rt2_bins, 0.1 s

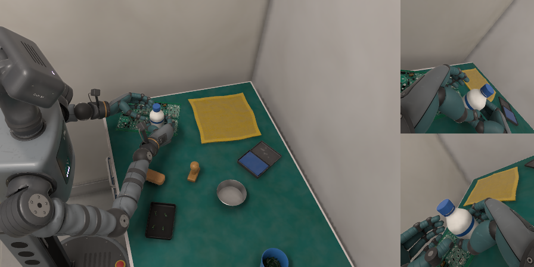R 353 333 90, -25 91 -35, 96 26 0, 42, tips 16 17 124, 21 74 125, 4 75 125, -12 76 122, -28 71 109. L 314 345 136, 91 -32 -26, -33 -94 0, 67, tips 15 -6 125, 21 -87 126, 4 -88 126, -13 -88 122, -28 -90 109. Camera 355 -599 1143, 11 63 -77, 99 -10 7

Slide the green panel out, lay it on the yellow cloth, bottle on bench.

0 128 128 128 128 128 128 182 128 128 128 128 128 128 128 128 128 128 128 128 128 128 128 128 128 128 128 128 128 78 128 128 128 128 128 128 128 128 128 128 128 128 128 128 128
